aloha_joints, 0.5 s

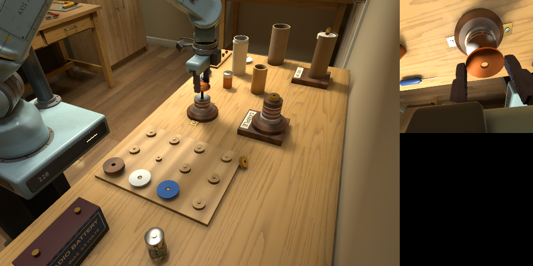R joints -38 36 3 91 -19 61 26, 485 355 106, 1 1 -100, -1 -100 -1, 49. Torso joints 495. Camera 785 -280 473, -35 69 -63, 90 44 -2
[-0.656, 0.628, 0.058, 1.587, -0.327, 1.073, 0.448, 0.68, 0.495]

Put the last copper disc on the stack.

[-0.657, 0.673, 0.056, 1.619, -0.303, 0.981, 0.479, 0.55, 0.495]
